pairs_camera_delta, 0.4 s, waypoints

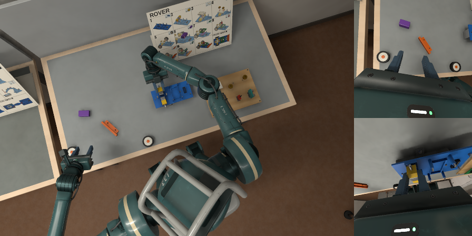R -87 -146 1174, 16 65 75, 95 -31 6, 23. L -413 139 1024, -6 -47 88, 100 -9 2, 50. Base. Camera 2008, 0 -17 -99

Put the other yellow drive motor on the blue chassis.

R: position x=+1 y=+2 z=+11 rotation rx=+0.0 ry=-0.2 rz=-0.4 grip=-23 | L: position x=+0 y=+0 z=+0 | base forward=+0 left=+0 turn_left=+0.0
